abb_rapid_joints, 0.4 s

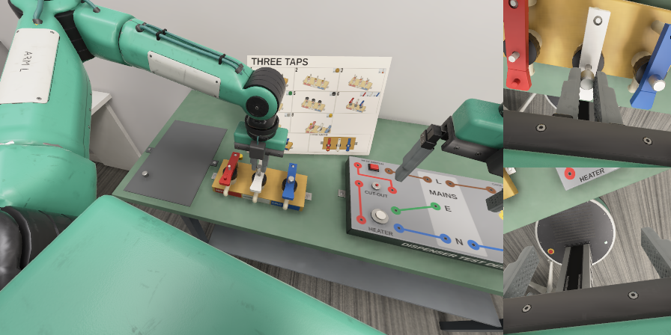R joints 114 45 -85 128 -63 97 -95, 395 -156 288, 0 0 -100, 0 -100 0, 110. L joints 108 43 -109 128 97 -77 93, 435 157 121, -1 0 -100, 20 -98 -1, 14. Torso joints 618. Base. Head 25 52. Camera 123 31 548, 55 26 -79, 43 -90 0
T_ROB_R: MoveAbsJ [113.5,45.0,-84.5,127.6,-63.2,96.9,-94.9], vmax, fine, tool0;
T_ROB_R: g_MoveTo 110.0;
T_ROB_L: MoveAbsJ [108.4,43.3,-109.5,128.1,96.8,-77.0,92.9], vmax, fine, tool0;
T_ROB_L: g_MoveTo 14.5;
Set_torso [617.9];
Set_base [0.0,0.0,0.0];
Set_head [25.2,52.0];

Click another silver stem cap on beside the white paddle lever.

T_ROB_L: MoveAbsJ [108.1,42.9,-109.4,127.9,96.6,-76.8,93.2], vmax, fine, tool0;
T_ROB_L: g_MoveTo 7.7;
Set_base [0.1,0.0,0.0];
